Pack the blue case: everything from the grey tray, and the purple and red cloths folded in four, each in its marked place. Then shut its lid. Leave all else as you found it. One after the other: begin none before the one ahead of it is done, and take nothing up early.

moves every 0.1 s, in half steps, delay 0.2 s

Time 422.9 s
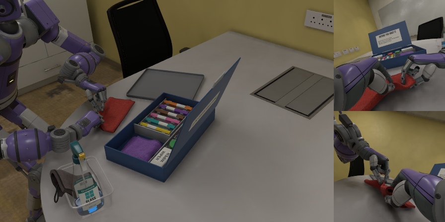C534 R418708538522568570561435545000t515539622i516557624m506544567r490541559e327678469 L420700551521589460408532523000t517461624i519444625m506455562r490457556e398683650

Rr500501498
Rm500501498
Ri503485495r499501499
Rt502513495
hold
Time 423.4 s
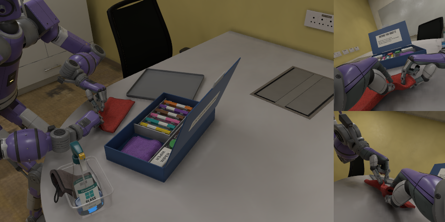C534 R418707538522568570561435545000t515539623i517557625m507545563r490543556e327678469 L420700551521589460408532523000t517461624i519444625m506455562r490457556e398683649

Ri502485494
Rt501514495 Lt499484494i500515494m500500501r500500501
L498500501t499492497i499508497m500501505r500501504
L497500503t498503500i498498500m500502508r500502508
Ri502484494 L494502502t499507500i499494500m500501506r500501507
L494502502t499508500i498493500r500501506
L496502501t499509500i498492500m500500502
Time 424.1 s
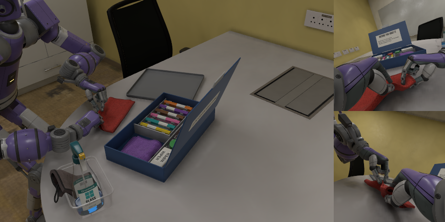C534 R418708538522568570561435545000t516539623i517557625m507545563r489543556e327678469 L419700551521589460408532523000t516463624i517443625m506457568r490459561e398683650

Rt501515495 L496498501t500505500i499495500m500500502r500501502
Ri501484493 L497490500t500505500i499495500m500500502
L498480501t500504500i500495500m500500502
L501472504m500500502
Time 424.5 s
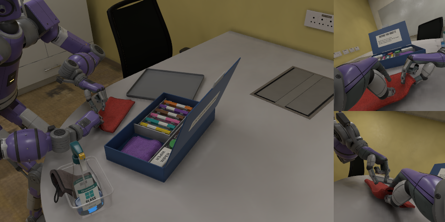C534 R418708538522568570561435545000t516539623i518557625m507545563r489543556e327678469 L418700552521589460408532523010t515471624i515435625m506457571r490460566e397683650

L510470510501502502500m500500502
L524474514503504503500
L542478523502506506500t500501500e520456538
L557474533502508509500e520440553
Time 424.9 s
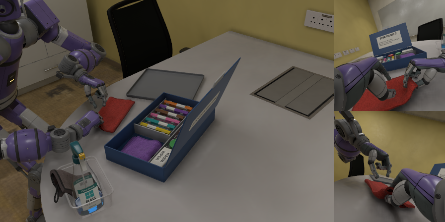C534 R418708538522568570561435545000t515540623i516557625m507545563r489543556e327678469 L420695553520590460408531524016t515475624i515431625m506457574r490460566e399682650

R501498502499500498500 L569472545502508509500t500501500e511432565
R500498503498500494500 L567478552499506506500i500499500e497438569
R497498503495498491500 L562486558497504503500
R497496503493498485500 L560492565494504499500
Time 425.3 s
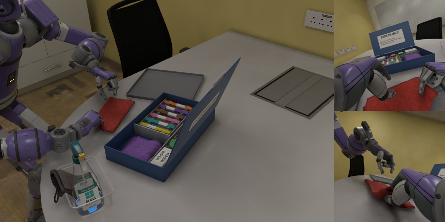C534 R418707538523568569560434545000t515540623i516557625m507545563r489543556e327678469 L431690561513591461408526529017t515475624i515431625m506457574r490460566e402670660

R498494501491500482500 L558496569492502496500
R497494503491500482500 L555500571493502495500
R497494503491498482500 L553502570493502495500
R497494503489498480500 L555500569493502495500
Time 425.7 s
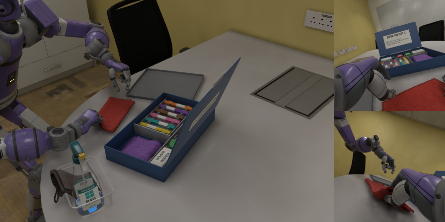C534 R418707538530569566553431549000t515540623i516557625m507545563r489543556e325678469 L444688574513589456409528530017t515476624i515430625m506457574r490460566e397659674

R495494504491498482500 L553502570493502495500
R497494503491500482500 L550502572493502495500
R497494503492500481500 L544500575491502495500
R497496503492498481500 L540500578488502492500
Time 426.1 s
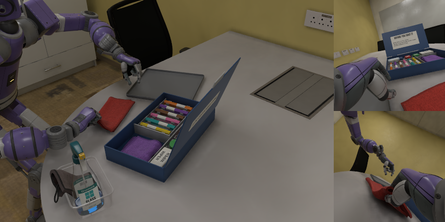C534 R418705539538569561543428555000t515540623i516557625m507545563r489543556e323679470 L455688589515587452410532530017t515476624i515430625m506457574r490460566e390650684

R497496503492498483500 L537502581488502489500
R498498504493498488500 L534502581488504489500
R498498501495500491500 L529502574488504492500
L522500559491502492500
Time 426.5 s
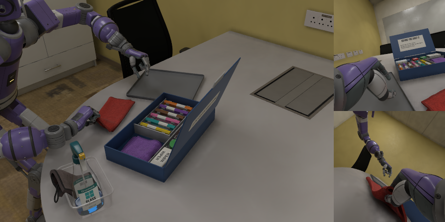C534 R417704539547567558533426559000t516540623i516557625m507545563r489543556e321680470 L463688605520581446413541529017t515476624i515430625m506457574r490460566e383641690

L514500537493502495500
L507500515
hold
hold
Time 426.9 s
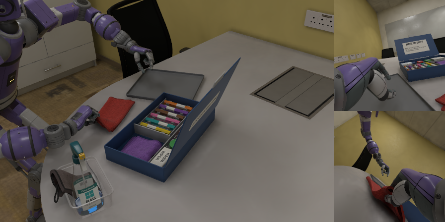C534 R417704539549567557531426560000t516540623i516557625m507545563r489543556e321681471 L467688616523577440416547527017t515476624i515430625m506457574r490460566e381636692

hold
R500494503496500501500
R502488506491498502500 L500500500
R503480507486498501500
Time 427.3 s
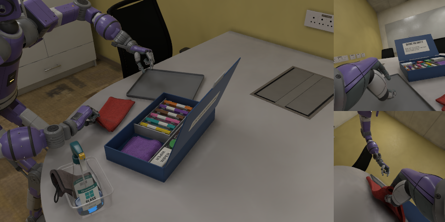C534 R417704539548567557531426560000t516540623i516557625m507545563r489543556e321681471 L467688616523577440416547527017t515476624i515430625m506457574r490460566e381636692

R503476510483496501500
R503474513481496502500
R503476513480498503500
R504476515478498502500e534454478
